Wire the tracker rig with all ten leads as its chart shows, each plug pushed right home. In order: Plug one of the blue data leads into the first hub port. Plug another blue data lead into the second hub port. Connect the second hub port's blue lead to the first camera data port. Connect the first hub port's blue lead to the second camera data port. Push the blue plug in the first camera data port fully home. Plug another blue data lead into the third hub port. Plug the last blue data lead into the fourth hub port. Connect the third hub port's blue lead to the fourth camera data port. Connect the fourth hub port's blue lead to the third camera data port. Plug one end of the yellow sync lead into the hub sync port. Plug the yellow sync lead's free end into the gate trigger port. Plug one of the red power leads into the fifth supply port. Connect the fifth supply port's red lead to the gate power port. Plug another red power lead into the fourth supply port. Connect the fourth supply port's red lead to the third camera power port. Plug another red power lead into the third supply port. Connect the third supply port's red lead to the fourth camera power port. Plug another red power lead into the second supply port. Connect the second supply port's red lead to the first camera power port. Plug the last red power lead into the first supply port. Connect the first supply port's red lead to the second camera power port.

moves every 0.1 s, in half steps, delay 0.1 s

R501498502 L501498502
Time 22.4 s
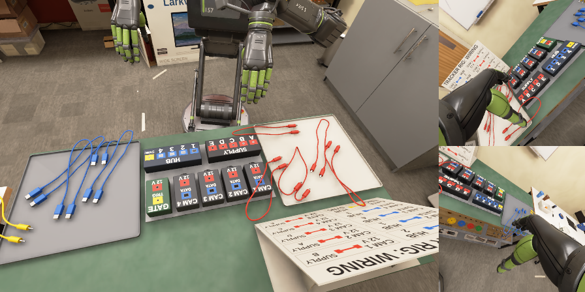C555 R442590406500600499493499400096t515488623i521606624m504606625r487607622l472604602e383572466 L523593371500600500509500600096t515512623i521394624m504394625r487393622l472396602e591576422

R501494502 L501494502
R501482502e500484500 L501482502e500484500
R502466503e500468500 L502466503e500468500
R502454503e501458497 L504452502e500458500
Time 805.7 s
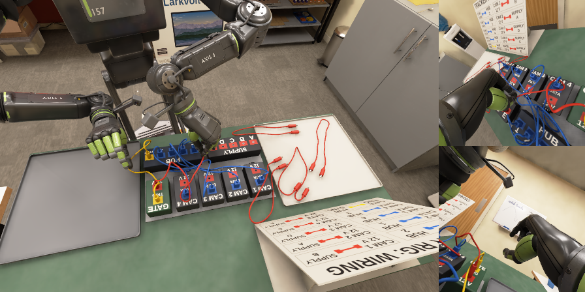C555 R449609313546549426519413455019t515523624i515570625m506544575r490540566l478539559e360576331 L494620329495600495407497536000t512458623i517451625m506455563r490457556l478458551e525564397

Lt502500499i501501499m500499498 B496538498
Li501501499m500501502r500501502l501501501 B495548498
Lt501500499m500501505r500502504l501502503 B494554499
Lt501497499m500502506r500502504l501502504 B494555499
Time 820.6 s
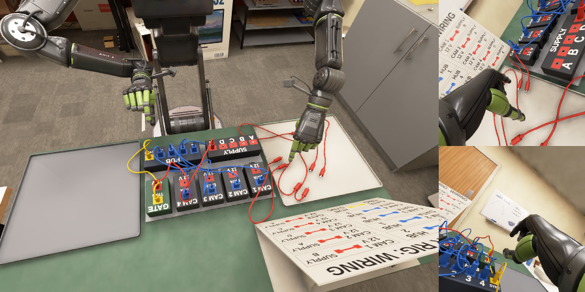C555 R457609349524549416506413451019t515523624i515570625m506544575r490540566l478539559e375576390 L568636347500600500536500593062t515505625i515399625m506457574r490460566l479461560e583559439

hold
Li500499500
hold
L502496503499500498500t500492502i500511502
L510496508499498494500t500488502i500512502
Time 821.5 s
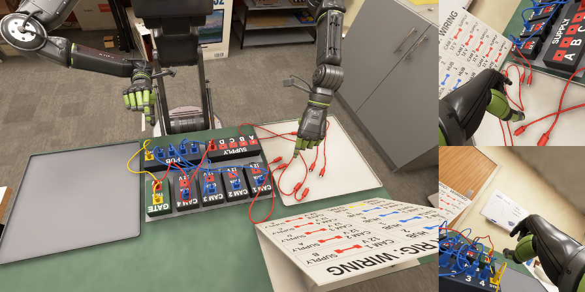C555 R457609349524549416506413451019t515523624i515570625m506544575r490540566l478539559e375576390 L573635350509600497532500595049t515498624i515411627m506457574r490460566l479461560e585556443

L553496536491490470500t501489484i500509486
L552496534491488470500t501488488i500510483
L547496530493490474500t501488494i501509489
L534496521495492480500t501491498i502510495
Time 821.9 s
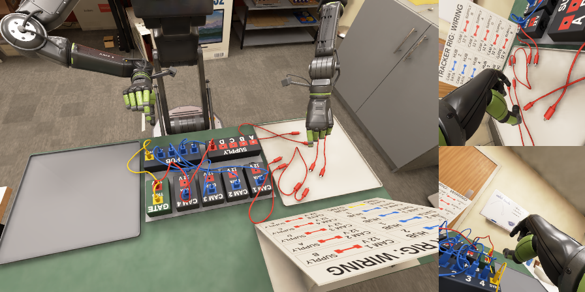C555 R457609349524549416506413451019t515523624i515570625m506544575r490540566l478539559e375576390 L586635357531595492524500597030t516484608i515420613m506457574r490460566l479461560e589553451

L520496513496496486500t500496499i501510499
L507496507t500500499i500505500
L499496503501500497500t500501500i500504500
hold
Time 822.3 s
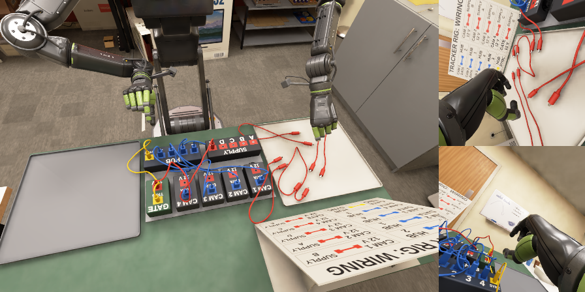C555 R457609349524549416506413451019t515523624i515570625m506544575r490540566l478539559e375576390 L591634360541591491521500598017t517476606i517431608m506457574r490460566l479461560e590554455

Lt500497501
L498498501499500498500t500499500
L497504502499500494500
L495512503497500488500t500499499i500502499
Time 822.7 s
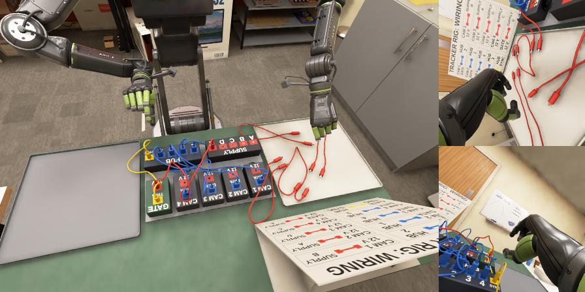C555 R457609349524549416506413451019t515523624i515570625m506544575r490540566l478539559e375576390 L591634360542590491521500598015t517475607i517433608m506457574r490460566l479461560e590555455

L495520503496500479500t500499500i500501500
L493526504495500473500i500502500l500500499
L490532504493500469500t501499500i500499500
L492534503492502468500e486534481
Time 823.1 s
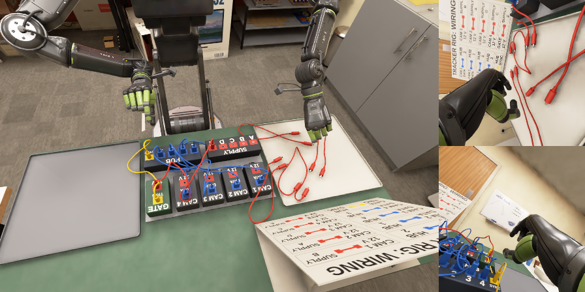C555 R457609349524549416506413451019t515523624i515570625m506544575r490540566l478539559e375576390 L591640361556582488521499598014t517474606i517434608m506457574r490460566l479461559e589561453

L492534503493502469500i500499500e485532479
L493530504493500474500l500500501
L493526504495500480500
L495520503496500486500
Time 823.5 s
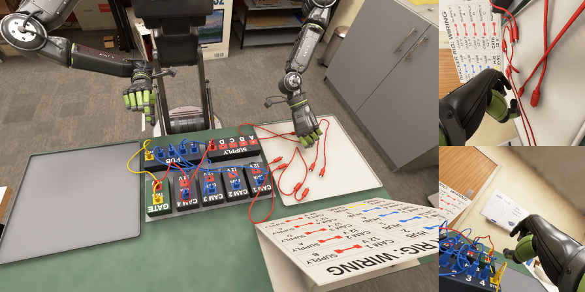C555 R457609349524549416506413451019t515523624i515570625m506544575r490540566l478539559e375576390 L590647361572568484521500598013t518473606i517433608m506457574r490460566l479461559e585568449

L498518504
L498514501
L498508501
L498504501
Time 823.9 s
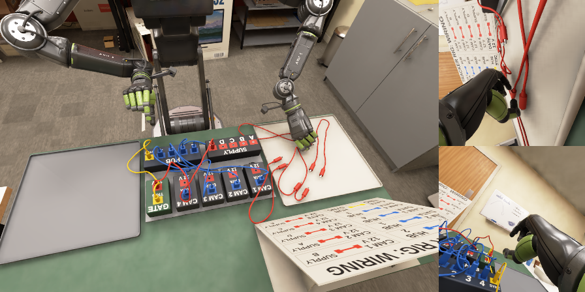C555 R457609349524549416506413451019t515523624i515570625m506544575r490540566l478539559e375576390 L590651361575564484521500598013t518473606i517433608m506457574r490460566l479461560e584571448

hold
hold
L498500501
hold
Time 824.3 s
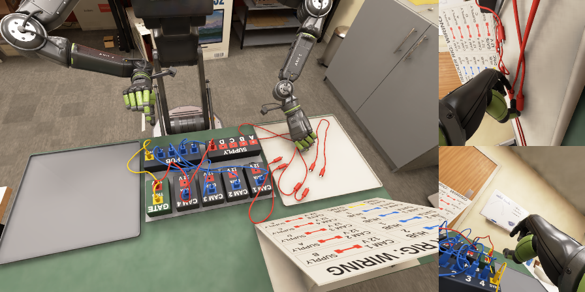C555 R457609349524549416506413451019t515523624i515570625m506544575r490540566l478539559e375576390 L590651361575564484521500598013t518473606i517433608m506457574r490460566l479461560e584571448

L498500501
hold
Lt500500501
hold
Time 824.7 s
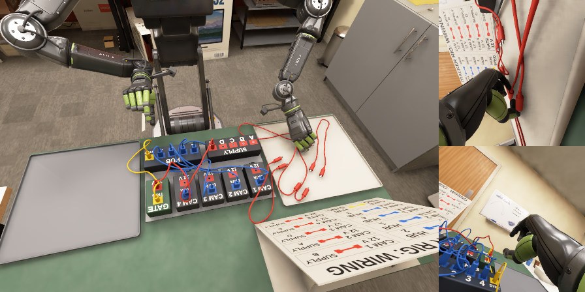C555 R457609349524549416506413451019t515523624i515570625m506544575r490540566l478539559e375576390 L590652361575564484521500598013t517473606i517433608m506457574r490460566l479461560e584571448

Lt500495501i500505500
hold
Li501505500
Li501505500
Li501506500
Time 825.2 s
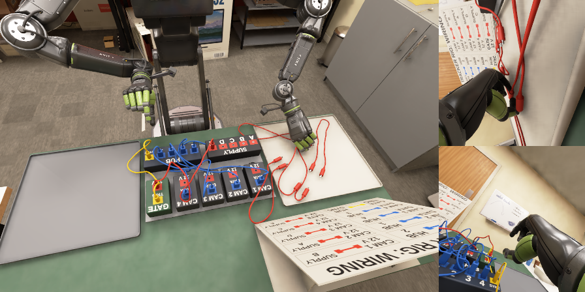C555 R457609349524549416506413451019t515523624i515570625m506544575r490540566l478539559e375576390 L590652361575564483521500598008t517469607i518436608m506457574r490460566l479461560e584571447

Lt501498499
Lt501498499i501506499
Lt500497500i500506499
Lt500497500i501506499
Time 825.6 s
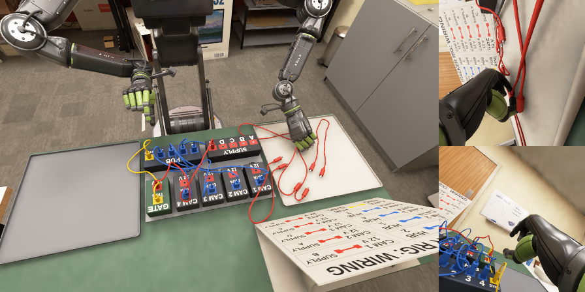C555 R457609349524549416506413451019t515523624i515570625m506544575r490540566l478539559e375576390 L590652361575564483521501598003t518467606i518440609m506457574r490460566l479461560e584571447

Lt500501500i500502499
Lt501496497i501506496m500500499r500500499l500500498
Lt501491494i502511493m501500497r500500497l501500497
Lt502487493i503513492
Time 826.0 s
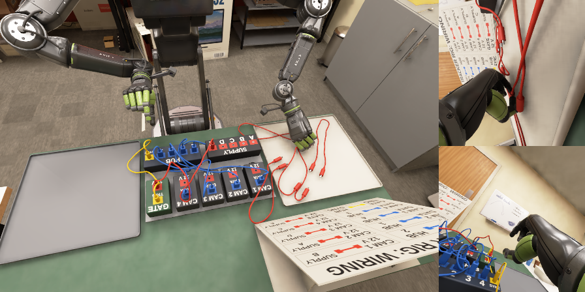C555 R457609349524549416506413451019t515523624i515570625m506544575r490540566l478539559e375576390 L590652361575564483521500598001t518466605i518442608m506457573r490460565l479461558e584571447

L500498504m500500497r500500497l501499497
L500494504t501487494i503514492m500500497r500500497
L499486503m500500497r500500497l500500498
L498478501t500491496i502510495m500500497r500500497l500500498
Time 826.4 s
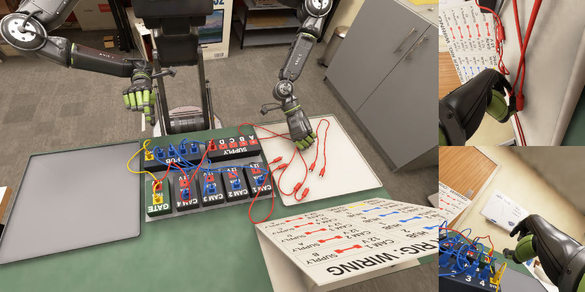C555 R457609349524549416506413451019t515523624i515570625m506544575r490540566l478539559e375576390 L590651361575564484521500598001t518466606i518442608m506457569r490460562l479460556e584571448

L498468501t500495497i501507496m500500497r500500497l500500498
L499464503m500500497l500499498
L499470503m500500497r500499497l500499498
L498478501l500499498
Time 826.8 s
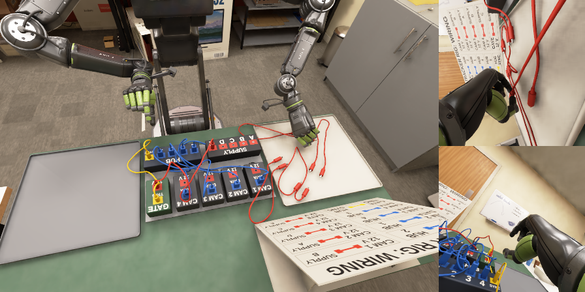C555 R457609349524549416506413451019t515523624i515570625m506544575r490540566l478539559e375576390 L590645361575564483521500598001t518466606i518442608m507457565r490460558l479459553e586568450

L500486500
Li501507497m500499499r499499499l500499499
hold
hold
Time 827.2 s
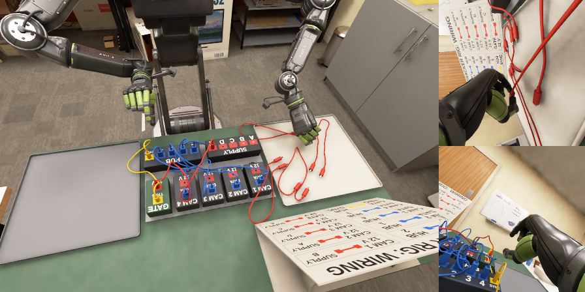C555 R457609349524549416506413451019t515523624i515570625m506544575r490540566l478539559e375576390 L590643361575564484521500598002t518466606i518442608m507456564r490459557l478458551e586567450

R504498502499500506500 L490488499500496504500m500499499r500498499
R509498504500500514500 L482474497502492511500e500484488
R518498506499500524500 L470456493503486517500
R524498509496500531500 L460444492504480521500
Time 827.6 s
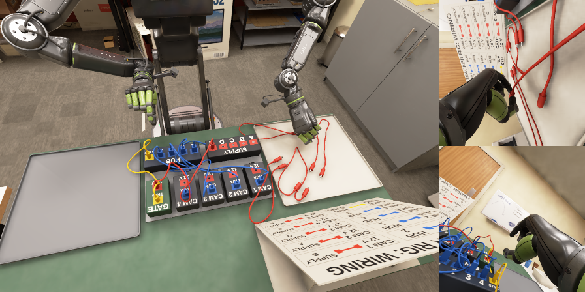C555 R459609350519550416515414452019t515523624i515570625m506544575r490540566l478539559e377575388 L587639361571570489515500599002t518466606i518442609m507455563r490457556l478458551e587564449

R526498508495500534500 L453438492501478525500t500494497i501507496
R526498508498500534500e533486482 L453438492501476528500
R519498507498500527500e530486484 L454444491501476528500
R512498504499500517500 L453452489500476526500
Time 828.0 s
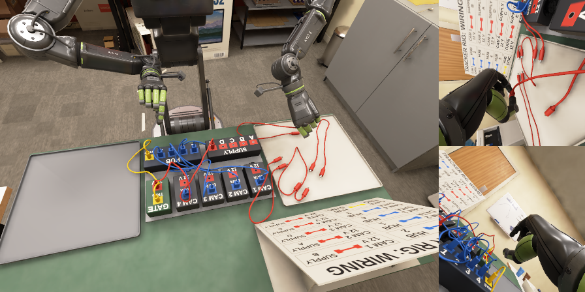C555 R464609351508551414534418454019t515523624i515570625m506544575r490540566l478539559e382574386 L578628359558581499500501600002t518466606i518442609m507455563r490457556l478458551e586560446

R504500502499500510500 L454470491497476525500
R499496503499500503500 L454482491495476526500
L454492493495476526500
L455494492495476526500e486504478
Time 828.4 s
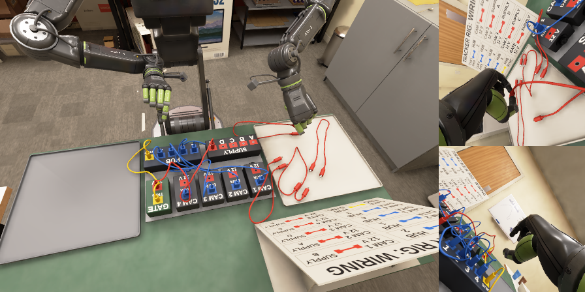C555 R465609351504551414539420455019t515523624i515570625m506544575r490540566l478539559e385573384 L567623357540591506482502598002t518466606i518442609m507455563r490457556l478458551e584559442

R498498501 L455496492492476526500e488504481
L456496494491476524500e489504483
L455498495490476525500e489512486
L454494493487476525500
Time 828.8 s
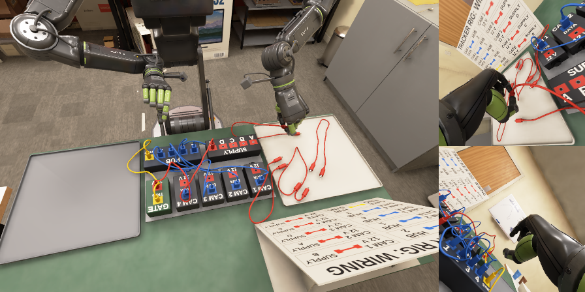C555 R465609351504551414539420455019t515523624i515570625m506544575r490540566l478539559e385573384 L557623355520598506464502593002t518466606i518442609m507455563r490457556l478458551e582560438

L452498494489476523500
L449498494488476522500
L447498495485476521500
L446498496483476522500
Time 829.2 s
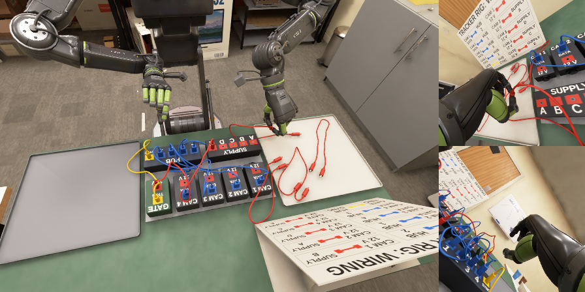C555 R465609351504551414539420455019t515523624i515570625m506544575r490540566l478539559e385573384 L546623353502600499447502584002t518466606i518442609m507455563r490457556l478458551e580564436

L446498493483476522500
L445498494484478519500e482516483
L443498495481478519500
L443498495480476517500
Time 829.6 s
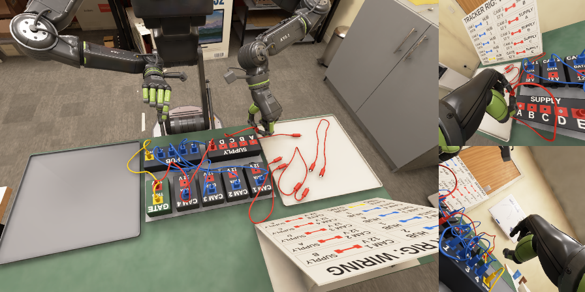C555 R465609351504551414539420455019t515523624i515570625m506544575r490540566l478539559e385573384 L532623351486597483430503572002t518466606i518442609m507455563r490457556l478458551e575569432

L443500495480476517500
L443500495480476517500
L443500495477476516500
L446502496476476515500
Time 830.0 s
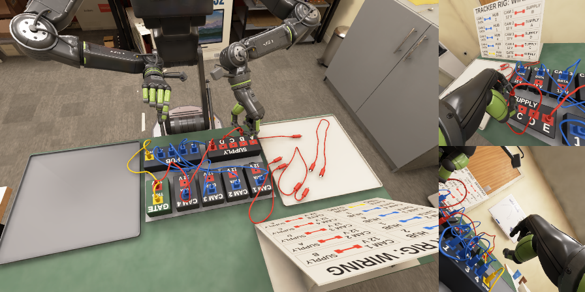C555 R465609351504551414539420455019t515523624i515570625m506544575r490540566l478539559e385573384 L519623348479591464418503557002t518466606i518442609m507455563r490457556l478458551e569577428

L452514499478476514500e463536485
L462524500477476512500e463536490
L472536501476476510500
L480540503476478510500
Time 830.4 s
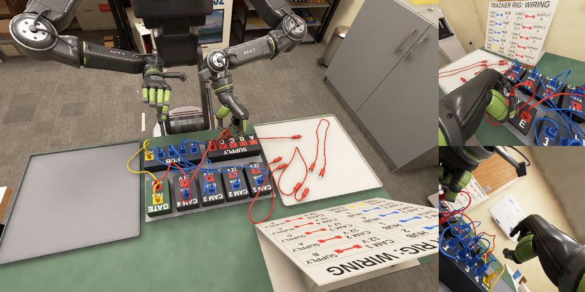C555 R464609351504551414539420455019t515523624i515570625m506544575r490540566l478539559e385573384 L510628347479581445409504540002t518466606i518442609m507455563r490457556l478458551e560586426

L488534503482484509500
L492522503489490505500
L495510503494494501500
hold
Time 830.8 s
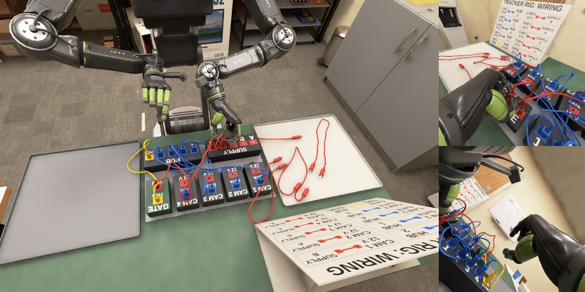C555 R464609351504551414539420455019t515523624i515570625m506544575r490540566l478539559e385573384 L509633347481574436405503531002t518466606i518442609m507455563r490457556l478458551e556592428

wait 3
L501498502
L503498501
hold
hold
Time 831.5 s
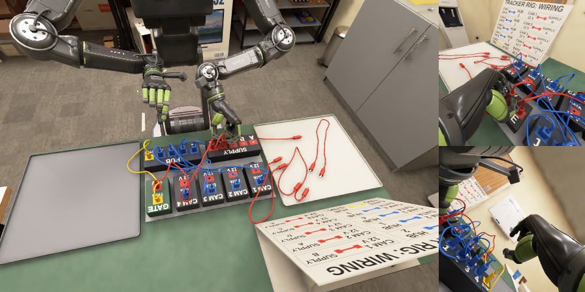C555 R464609351505551414539420455019t515523624i515570625m506544575r490540566l478539559e385573384 L509633347481574436405503531002t518466606i518442609m507455563r490457556l478458551e556592428

hold
L499502503497498499500
L499506506494498499500
L500506507494498499500
L499504506496498500500
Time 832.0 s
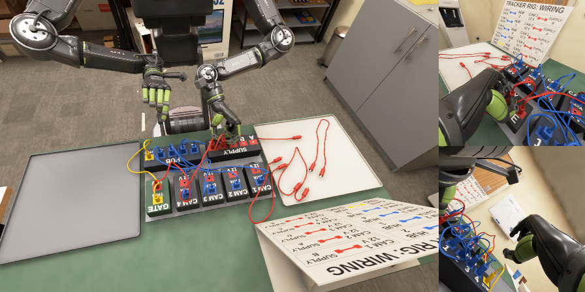C555 R464609351505551414539420455019t515523624i515570625m506544575r490540566l478539559e385573384 L509634347482573434405505530002t518466606i518442609m507455563r490457556l478458551e556593428

L499502503
L499500503
hold
hold
L501498502
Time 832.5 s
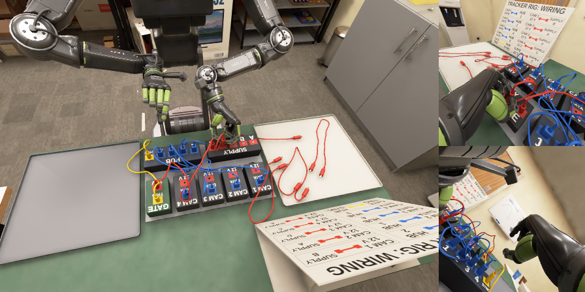C555 R464609351505551414539420455019t515523624i515570625m506544575r490540566l478539559e385573384 L509635347483572433405505529002t518466606i518442609m507455563r490457556l478458551e556594429

hold
L501502502499500498500
L501504502
L500504500t501495498
L501504502
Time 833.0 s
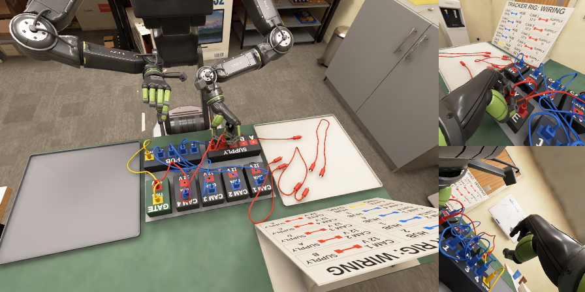C555 R464609351505551414539420455019t515523624i515570625m506544575r490540566l478539559e385573384 L509636347483572432405506530002t518466606i518442609m507455563r490457556l478458551e555594429

Lt500494497
L501502502t500492496i502508495
L501502502t500491495i502510494
Lt500489495i502511494
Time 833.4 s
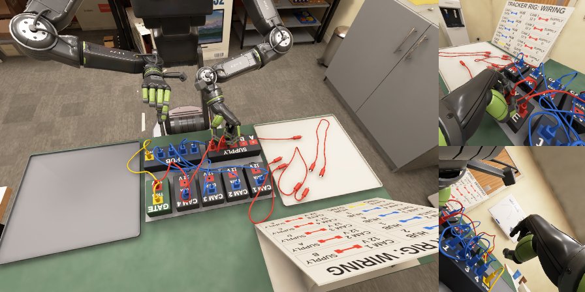C555 R464609351505551414539420455019t515523624i515570625m506544575r490540566l478539559e385573384 L509636347483572432405505530002t519466606i519443608m507455563r490457556l478458551e555594429

Lt500488494i502512493
Lt500486493i503513492
Lt500484491i503515490
L502504503t501480488i504519487
L503506505
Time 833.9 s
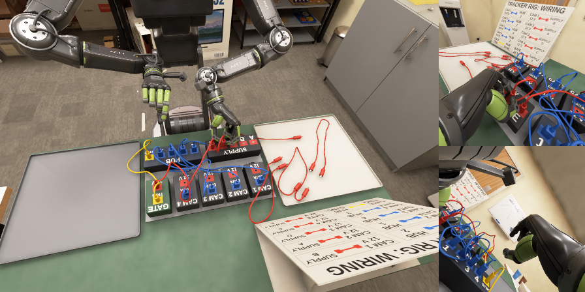C555 R464609351505551414539420455019t515523624i515570625m506544575r490540566l478539559e385573384 L509636347483572432405505530002t519466606i519443608m507455563r490457556l478458551e555594429

Lt501478487i504520486
hold
hold
L503506505t502474482i505524481
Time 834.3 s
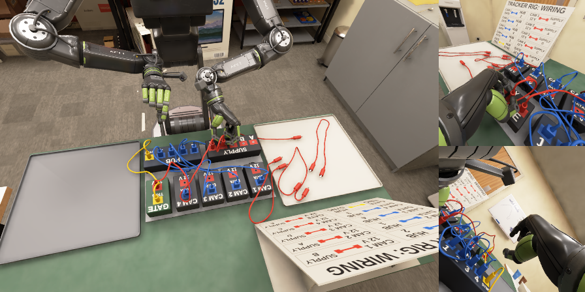C555 R464609351505551414539420455019t515523624i515570625m506544575r490540566l478539559e385573384 L509636348483571432405505530002t519466606i519443608m507455563r490457556l478458551e555594429

L503508505t502473480i506525480e501496497
L503510505t502472480
L503510505
L503510505
